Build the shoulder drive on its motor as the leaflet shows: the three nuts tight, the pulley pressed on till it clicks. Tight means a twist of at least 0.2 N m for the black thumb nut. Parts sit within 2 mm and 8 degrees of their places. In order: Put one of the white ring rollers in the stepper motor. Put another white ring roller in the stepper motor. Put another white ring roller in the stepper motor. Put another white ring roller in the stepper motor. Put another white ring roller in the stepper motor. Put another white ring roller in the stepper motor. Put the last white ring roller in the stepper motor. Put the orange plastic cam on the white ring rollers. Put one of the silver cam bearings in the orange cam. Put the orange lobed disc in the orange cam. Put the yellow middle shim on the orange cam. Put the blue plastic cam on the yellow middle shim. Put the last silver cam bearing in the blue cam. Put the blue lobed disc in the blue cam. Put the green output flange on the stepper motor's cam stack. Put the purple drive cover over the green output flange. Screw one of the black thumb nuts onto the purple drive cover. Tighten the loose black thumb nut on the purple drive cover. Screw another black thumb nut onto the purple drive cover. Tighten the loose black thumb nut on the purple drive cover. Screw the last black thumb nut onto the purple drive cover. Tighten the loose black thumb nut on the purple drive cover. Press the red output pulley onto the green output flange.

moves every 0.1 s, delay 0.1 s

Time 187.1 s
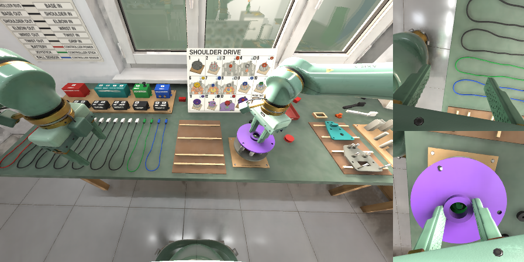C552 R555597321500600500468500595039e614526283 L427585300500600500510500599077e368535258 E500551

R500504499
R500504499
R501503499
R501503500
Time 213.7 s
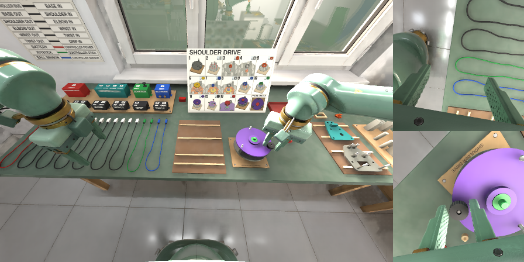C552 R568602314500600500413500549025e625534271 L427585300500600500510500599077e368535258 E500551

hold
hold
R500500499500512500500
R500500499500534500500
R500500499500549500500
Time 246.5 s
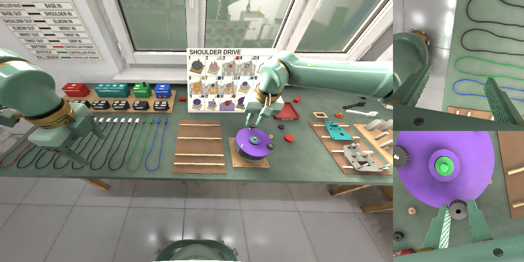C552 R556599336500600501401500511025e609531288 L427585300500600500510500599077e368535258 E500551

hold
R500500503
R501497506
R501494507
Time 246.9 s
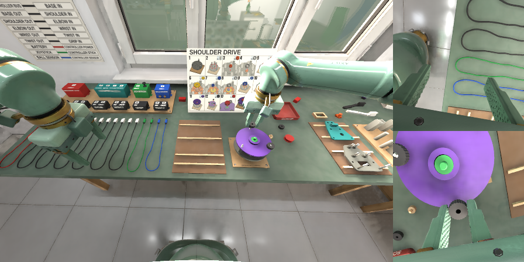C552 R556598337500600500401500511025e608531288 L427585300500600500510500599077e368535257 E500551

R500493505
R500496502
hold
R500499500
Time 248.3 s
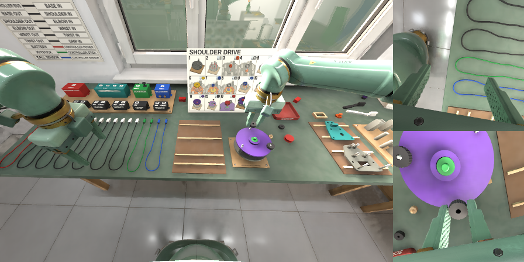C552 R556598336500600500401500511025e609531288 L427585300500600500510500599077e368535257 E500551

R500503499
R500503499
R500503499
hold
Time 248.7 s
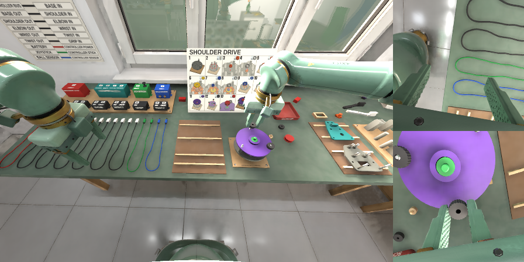C552 R556599336500600500401500511025e609531288 L427585300500600500510500599077e368535258 E500551

hold
R501500503
R501497507
R501494508
R500493506
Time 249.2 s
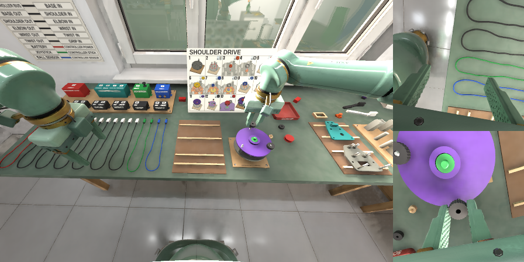C552 R557598338500600499401500511025e608531289 L427585300500600500510500599077e368535257 E500551

hold
hold
hold
R500500496
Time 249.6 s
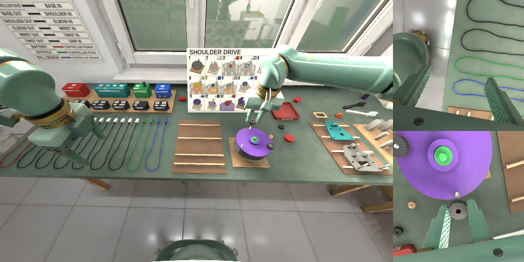C552 R557597339500600500401500511025e607530289 L427585300500600500510500599077e368535257 E500551

R500501493
R500501493
R499501494
R499501496
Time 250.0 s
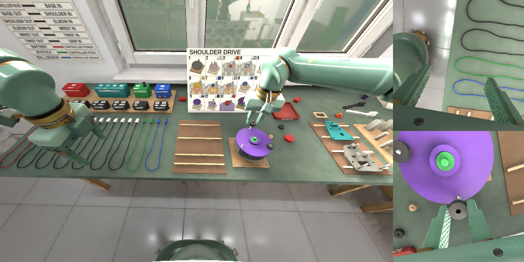C552 R557597337500600500401500511025e608531288 L427585300500600500510500599077e368535258 E500551

R500501498
R501502499
R500503500
R500503500
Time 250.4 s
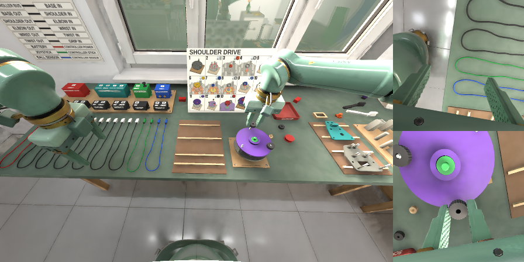C552 R556598336500600500401500511025e609531288 L427585300500600500510500599077e368535258 E500551

R500503500
hold
hold
hold
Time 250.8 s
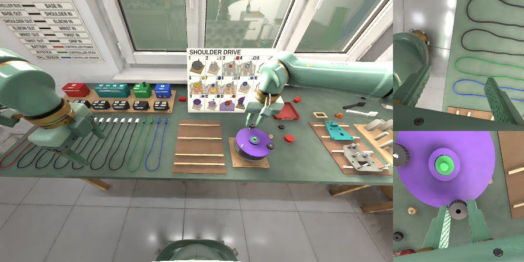C552 R556599336500600500401500511025e609532288 L427585300500600500510500599077e368535257 E500551

hold
R500502498
R500504498
R501504498
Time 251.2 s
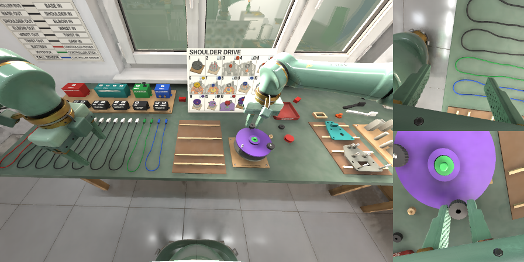C552 R556600336500600500401500511025e609532288 L427585300500600500510500599077e368535257 E500551

R501503498500503500500
R501502498500521500500
R501500498499541500500
R501499498499550499500
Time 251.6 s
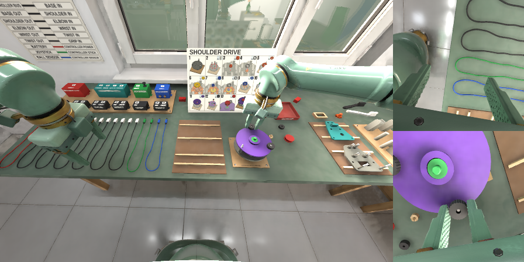C552 R556601336500600500409499541025e609534288 L427585300500600500510500599077e368535257 E500551

R500499498500550499500
R500499498500551499500
R500499498499551500500
R500499498499552500500e501511499
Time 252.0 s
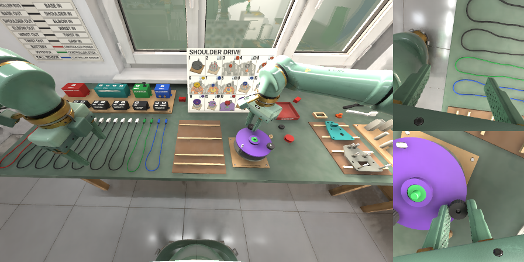C552 R556601336500600500464500593025e610537288 L427585300500600500510500599077e368535257 E500551

R500499498500551499500
R500499498500551499500
R500499498499551500500
R500499498500551500500
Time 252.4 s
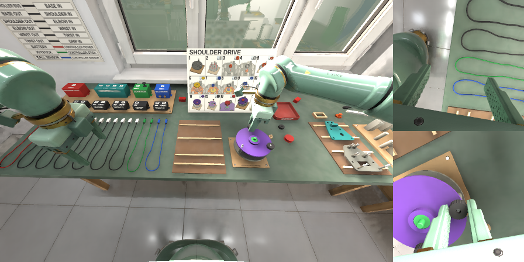C552 R556602336500600500540500592025e610542287 L427585300500600500510500599077e368535257 E500551

R500499499500550499500
R500499499499551500500
R500499499500551500500
R500499499500550499500
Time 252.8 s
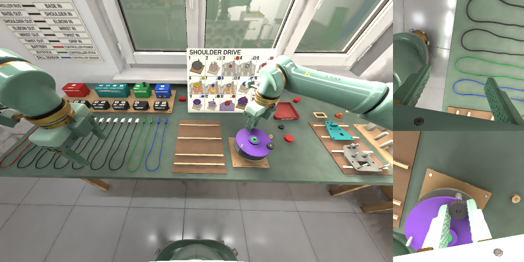C552 R556602336500600500593500538025e610545287 L427585300500600500510500599077e368535257 E500551

R500499499500550499500
R500499499500550499500
R500499499500550499500
R500499499500551500500
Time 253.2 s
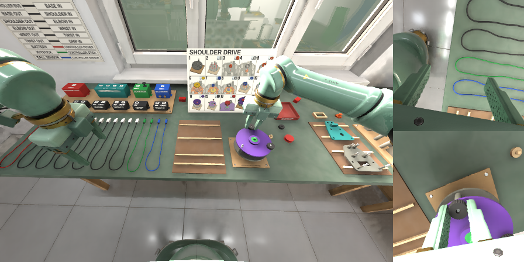C552 R556602336500600500593500463025e609549287 L427585300500600500510500599077e368535257 E500551

R500499499500551500500
R501499499499550499500e497513500
R501499499499549499500
R501499499500550499500
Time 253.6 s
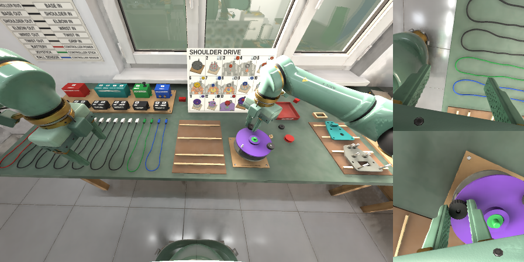C552 R556601336500600500540500409025e609555286 L427585300500600500510500599077e368535257 E500551

R501499499500551499500e498505499
R501499499499550500500e500500500
R501499499500550500500
R501499498499551499500e500499500
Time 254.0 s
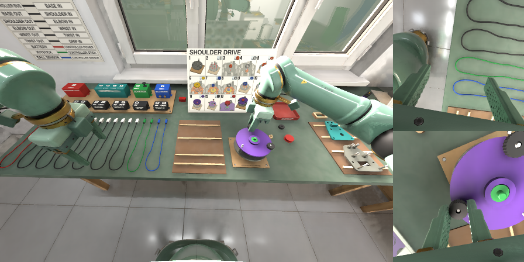C552 R556601336499600501464500407025e608557286 L427585300500600500510500599077e368535257 E500551

R501499498499547499500
R501499498499533499500
R501498498499518500500
R500498498500508500500
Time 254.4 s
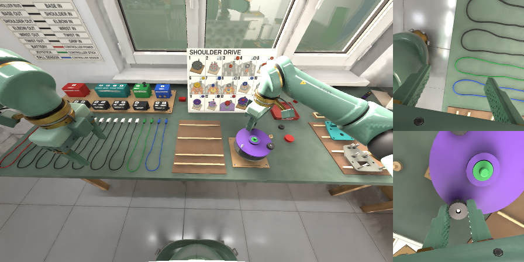C552 R556602336500600500423500437025e607558286 L427585300500600500510500599077e368535257 E500551

hold
hold
R501499498499499500515
R501499498499499500506
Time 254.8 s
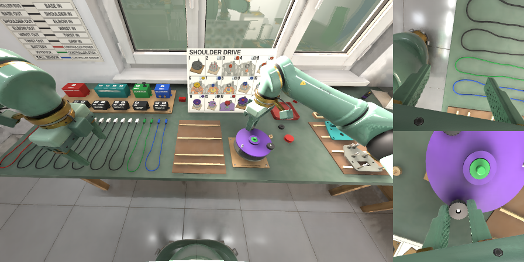C552 R556602336500600500421500439027e607559286 L427585300500600500510500599077e368535257 E500551

R500499499500495500500
R500499499500477500500
R500499499500457500500
R500499500501447501500
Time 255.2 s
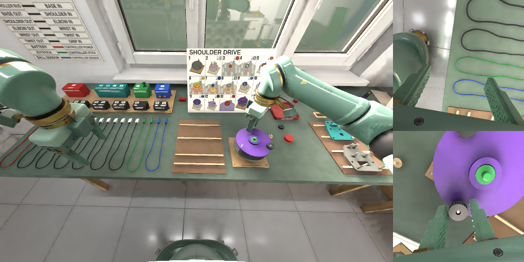C552 R556601336500600500447500415031e608556286 L427585300500600500510500599077e368535258 E500551

R500500500500446501500
R500499500500446500500
R500499500501447500500
R500499499500446501500
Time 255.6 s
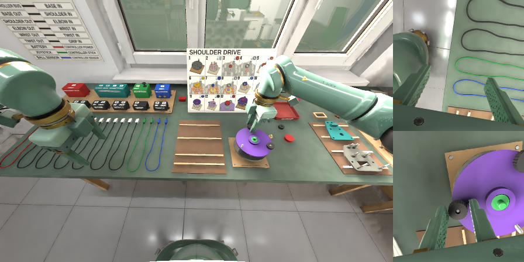C552 R556602336500600500516500401031e609552287 L427585300500600500510500599077e368535258 E500551

R500499499500446501500
R500499500500447501500
R500499499500446501500
R500499499501446501500
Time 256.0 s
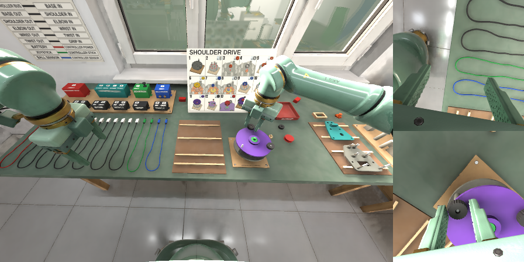C552 R556602336500600500589500455031e610546287 L427585300500600500510500599077e368535258 E500551

R501499500501447500500
R501499500500446500500
R500499500500446501500
R500500499500446501500
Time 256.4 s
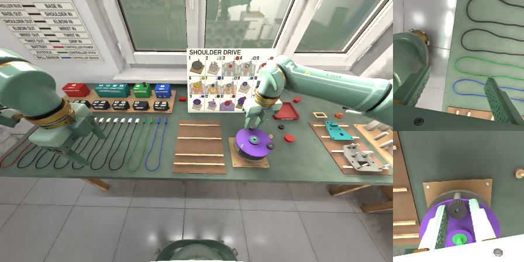C552 R557601336500600500597500525031e610542287 L427585300500600500510500599077e368535258 E500551

R500500499500446500500
R500499500500447500500
R500499499500446501500
R500499499500446501500
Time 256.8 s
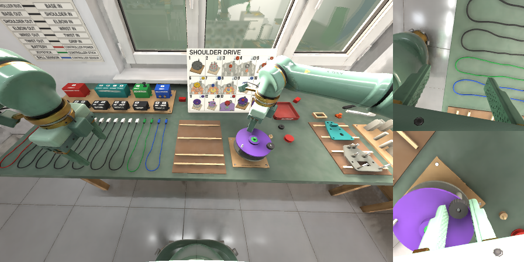C552 R556602336500600500547500588031e609538288 L427585300500600500510500599077e368535258 E500551

R500499500500447501500
R500499500500446501500
R500499500500446500500
R500499499500447500500
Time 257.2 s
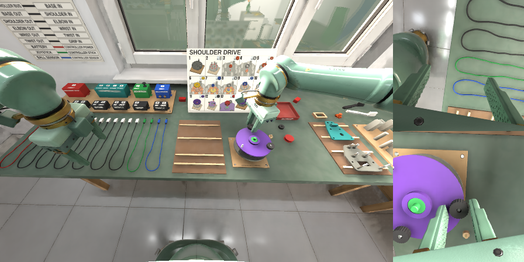C552 R556601336500600500467500594031e609535288 L427585300500600500510500599077e368535258 E500551

R500499500500446501500
R500500499500446501500
R500499500500449500500
R500500500500461500500
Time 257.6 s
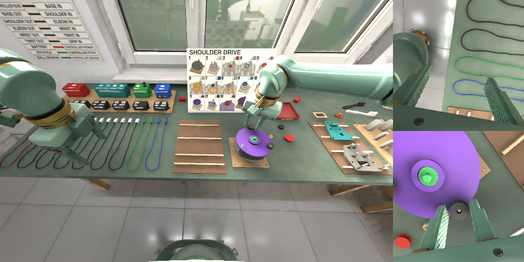C552 R556602336500600500405500532031e608531288 L427585300500600500510500599077e368535258 E500551

R500499501500475500500
R501499501500488500500
hold
hold
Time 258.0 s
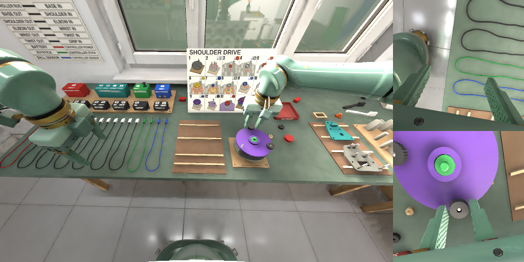C552 R556601337500600500400500509031e608530288 L427585300500600500510500599077e368535258 E500551

R500500499500501500469
hold
hold
hold
R501500499500504500500
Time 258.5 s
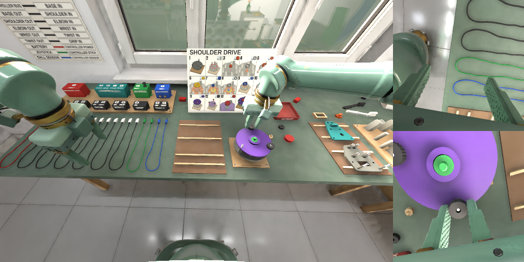C552 R556601337500600500400499509025e608530288 L427585300500600500510500599077e368535258 E500551

R501500499500522499500
R501500499500541499500
R501500499500549500500
R501500499500550499500
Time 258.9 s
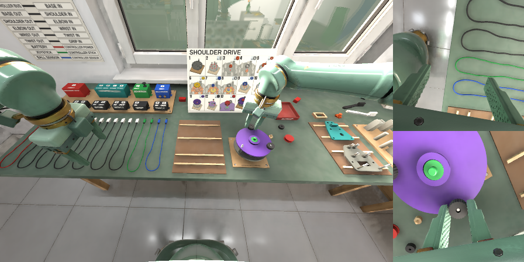C552 R556601337500600500413500549025e609532288 L427585300500600500510500599077e368535258 E500551

R500499499500551499500
R500499500500550500500
R500499500500550500500
R500499500500550500500
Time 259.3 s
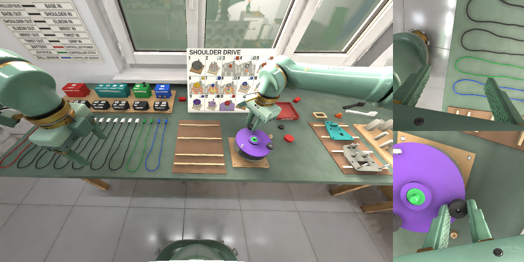C552 R556602336500600500463500593025e609534288 L427585300500600500510500599077e368535258 E500551

R500499500500550500500
R500499500500550499500
R500499501500551499500
R500499501500550500500
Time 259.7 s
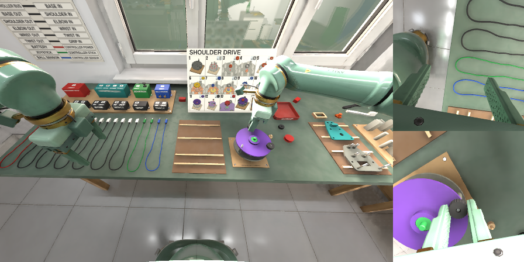C552 R556602336500600500548500588025e609538288 L427585300500600500510500599077e368535258 E500551

R500499501500550500500
R500499501500551500500
R500499501501551499500
R500499502501550499500
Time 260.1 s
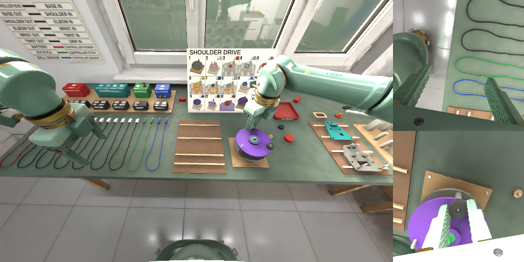C552 R556602336500600499596501530025e610542288 L427585300500600500510500599077e368535258 E500551

R500499502501550499500
R500499502500551499500
R501499502500551499500
R501499502501550499500
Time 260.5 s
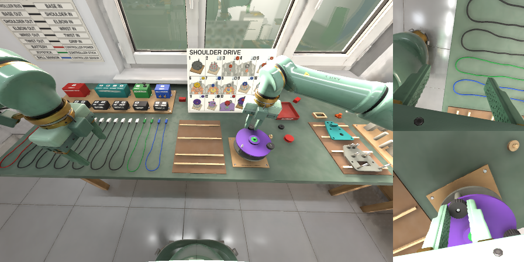C552 R556602336499600499589500454025e609546287 L427585300500600500510500599077e368535258 E500551

R501499502501550499500
R501499501500550499500
R501499501500551499500
R501499501500551499500
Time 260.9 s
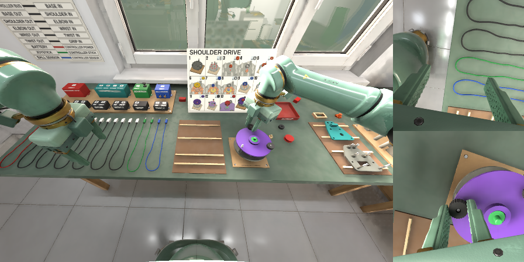C552 R556602336499600500541500409025e609549287 L427585300500600500510500599077e368535258 E500551

R501499501500551499500
R501499501500550499500
R501499500500550499500
R501499500500548499500
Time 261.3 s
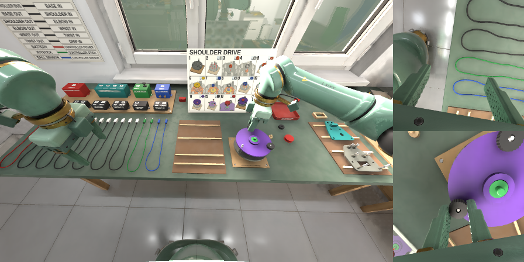C552 R556602336500600500456500410025e608555287 L427585300500600500510500599077e368535258 E500551

R501499500500534499500
R501499500500518500500
R501499500500508500500
hold
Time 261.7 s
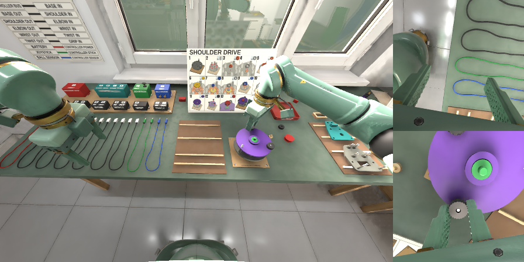C552 R556602336500600500422500438025e608557286 L427585300500600500510500599077e368535258 E500551

hold
R501499500500500500515
R501499500500500500506
R500499499
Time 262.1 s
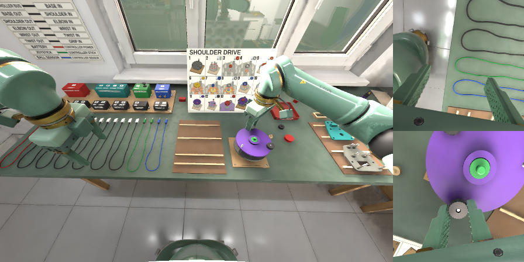C552 R556602337500600500421500439038e608557286 L427585300500600500510500599077e368535258 E500551

hold
R500499499500495500500
R500499500500476500500
R500500500500457500500
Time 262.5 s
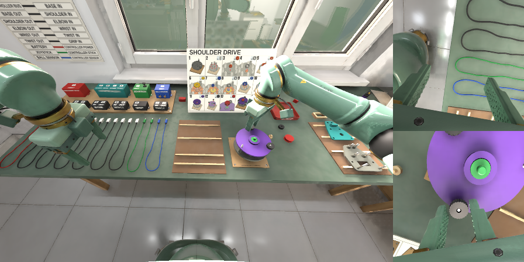C552 R556601336500600500423500436031e608557286 L427585300500600500510500599077e368535258 E500551

R500500499500449500500
R500499499500446501500
R500499500501446501500
R501499500501446501500
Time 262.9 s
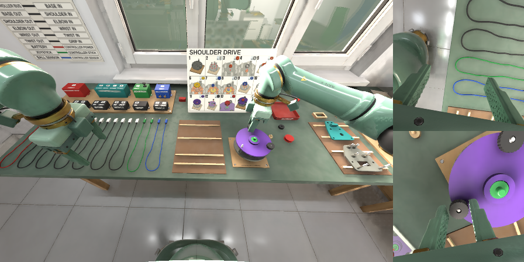C552 R556602337500600500495500400031e609551287 L427585300500600500510500599077e368535258 E500551

R501499499500446500500
R500499499500446500500
R500499500500446501500
R500499500500447501500
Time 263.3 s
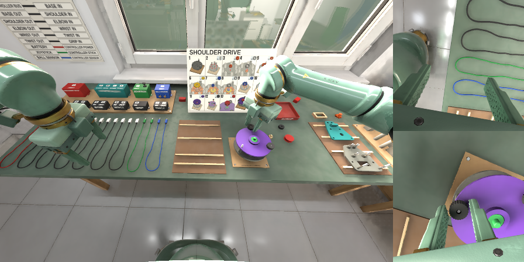C552 R556602336500600500571500430031e609546287 L427585300500600500510500599077e368535258 E500551

R500499499500447500500
R500500499500446500500
R500500500500447501500
R500499500500446501500
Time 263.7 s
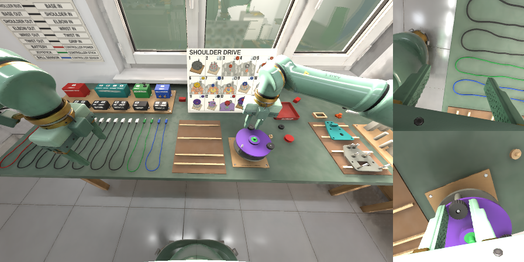C552 R556602336500600500600500504031e609541288 L427585300500600500510500599077e368535258 E500551

R500499499500446501500
R500499499500446501500
R500499500500446501500
R500499500500447501500
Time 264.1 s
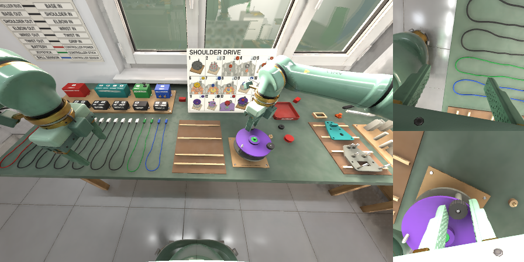C552 R556602336500600500565500576031e609538288 L427585300500600500510500599077e368535258 E500551

R501499499500446501500
R501499499500446501500
R500499500501446500500
R500500500500446500500
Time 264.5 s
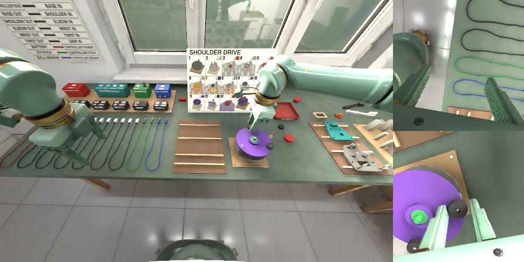C552 R556601336500600500487500599031e609534288 L427585300500600500510500599077e368535258 E500551

R500500500500446501500
R500499499500446501500
R500499499500446500500
R500499499500449500500
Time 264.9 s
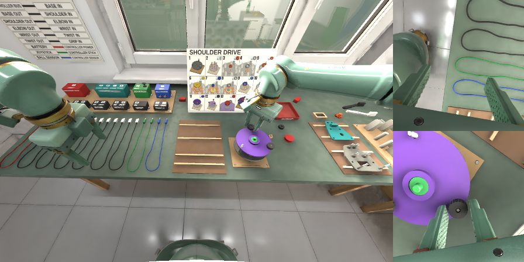C552 R556601336500600500418500557031e608531288 L427585300500600500510500599077e368535258 E500551

R500500500500462500500
R500500500500476500500
R500500500500488500500
hold
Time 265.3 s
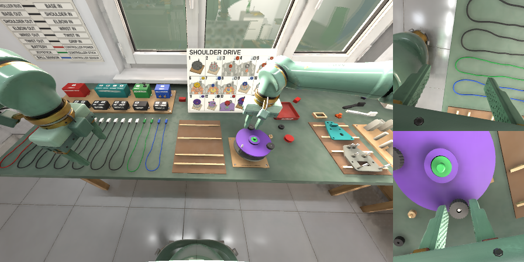C552 R556602337500600500401500510031e608530288 L427585300500600500510500599077e368535258 E500551

hold
R500499499500501500469
hold
hold
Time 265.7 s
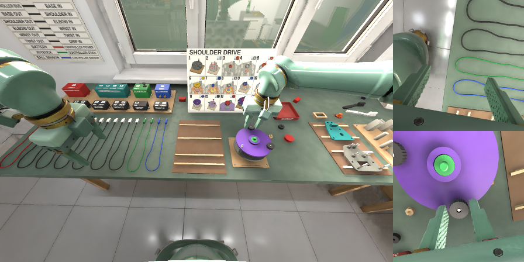C552 R556602336500600500400500510025e608530288 L427585300500600500510500599077e368535258 E500551

hold
R501500499500503500500
R501500499500521500500
R501500499500541499500
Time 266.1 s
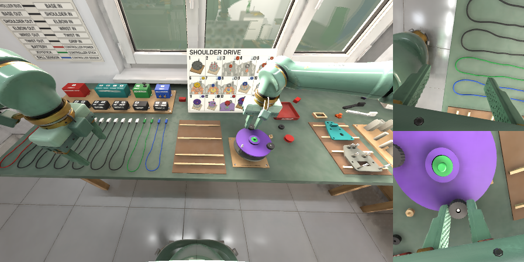C552 R556602337500600500401500516024e608530288 L427585300500600500510500599077e368535258 E500551

R501499499500549499500
R500499499500550500500
R500499499500550500500
R500499500499551499500
